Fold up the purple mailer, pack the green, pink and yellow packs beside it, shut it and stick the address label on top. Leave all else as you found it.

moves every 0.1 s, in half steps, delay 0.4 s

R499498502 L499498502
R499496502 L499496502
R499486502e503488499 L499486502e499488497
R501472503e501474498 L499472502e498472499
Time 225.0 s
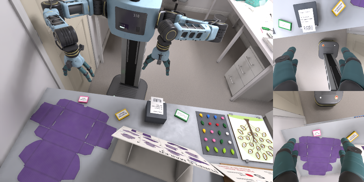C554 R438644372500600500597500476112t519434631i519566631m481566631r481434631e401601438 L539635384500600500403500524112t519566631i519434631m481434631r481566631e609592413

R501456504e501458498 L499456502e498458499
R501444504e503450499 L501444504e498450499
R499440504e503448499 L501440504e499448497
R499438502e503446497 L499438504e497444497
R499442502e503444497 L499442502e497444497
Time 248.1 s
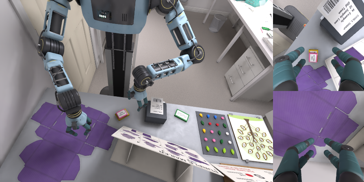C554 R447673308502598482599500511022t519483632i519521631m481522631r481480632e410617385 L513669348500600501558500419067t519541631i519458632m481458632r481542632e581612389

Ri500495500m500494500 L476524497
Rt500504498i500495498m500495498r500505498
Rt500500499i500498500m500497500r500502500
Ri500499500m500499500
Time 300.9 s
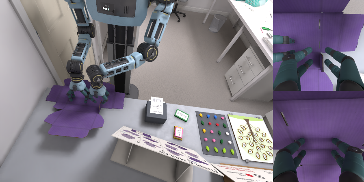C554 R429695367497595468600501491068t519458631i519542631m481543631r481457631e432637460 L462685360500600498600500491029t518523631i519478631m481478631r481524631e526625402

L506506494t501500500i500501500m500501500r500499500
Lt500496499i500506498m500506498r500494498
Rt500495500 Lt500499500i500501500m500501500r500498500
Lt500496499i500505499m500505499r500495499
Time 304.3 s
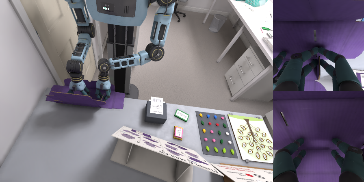C554 R429696367497595468600500491071t519456631i519543631m481543631r481457631e432637460 L465695368496590457600500490000t518506630i519494630m481493631r481509631e539633414

R498512499 L501516503500498500500
R496508499500498500500e504500501 L498510506500496500500
R499506497t501498500 L502506507
R509506499t500501500i500497500m500495500r500504500 L511506506
R521506498498498499500t500506500i500486500m500490500r500510500 L526506504
R540506498t500510499i500480499m500485499r500515499 L544506501
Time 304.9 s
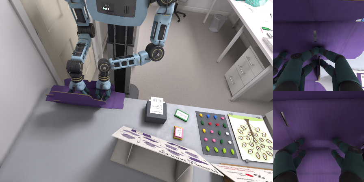C554 R429695367497595468600500491072t518456631i519544631m481543631r481457631e432638460 L465695368496591458600500490000t518505630i519495629m481494630r481508630e539633414

R553506498498500499500 L557508499
R561506499t500508500i500486500m500495500r500505500 L564508495
R559506498t500502500i500494500m500503501r500497500e508498496 L565508493
R555506499t500499500i500499500m500507501r500493500e499500496 L561508494
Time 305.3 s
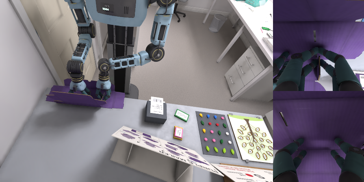C554 R430696366497595468600500492077t519455631i519548631m481540631r481460631e433638460 L466695369496591458600500492000t518505630i519494630m481494630r481508630e540634415

R547506498t500497500i500504500m500508500r500492500 L549506497
R536506499t500496500i500505500m500506500r500493500 L539506498
R523504501i500506501m500505501 L528508498
R515504500t500498501r500496501 L517514499501500498500
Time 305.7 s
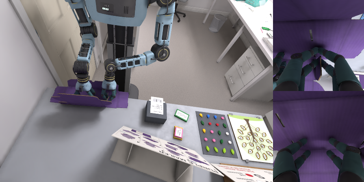C554 R439696366497595468600500491055t519463631i519534631m481531630r481470631e436637459 L475695368496591458600501492000t518504630i519494630m481494630r481508630e549634416

Ri500507501m500503500r500497500 L511518499
Rt500499501
hold
Rm500501500r500499500
